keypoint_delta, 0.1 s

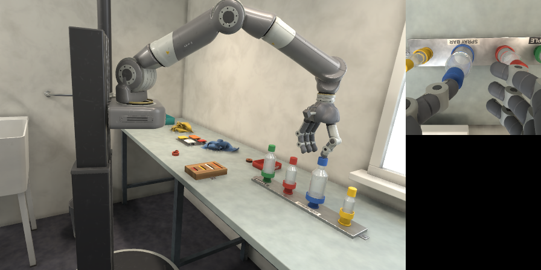R 440 254 889, 2 100 -1, -46 1 89, 41, tips 0 -33 175, 30 31 178, 0 32 178, -30 31 178. Base. Camera 482, 2 25 97, 100 -7 0

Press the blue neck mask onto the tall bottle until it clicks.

R501514499499500499494498507t500499501i500500500m500500500r500499500 B500500500
